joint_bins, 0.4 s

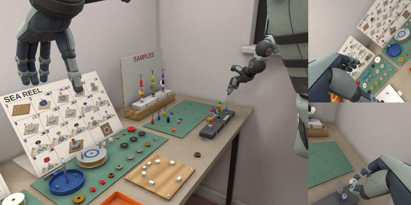R joints 160 61 10 129 56 29 27, 460 -394 918, 37 21 -90, 51 -86 1, 4, tips 13 27 105, 13 50 106, 5 37 57, -8 35 50. L joints 162 16 -65 67 -70 -44 6, 435 503 1198, -1 0 -100, -100 0 1, 81, tips 13 10 103, 18 -89 104, 3 -89 105, -11 -90 102. Torso joints 668. Base. Camera 107 697 1294, 56 -75 -36, -81 -59 -3

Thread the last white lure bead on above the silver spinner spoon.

124 129 128 128 126 132 128 0 128 128 128 128 128 128 128 128 128 128 128 128 128 128 128 128 128 128 128 255 128 128 128 128 128 128 128 128 128 128 128 128 128 128 128 128
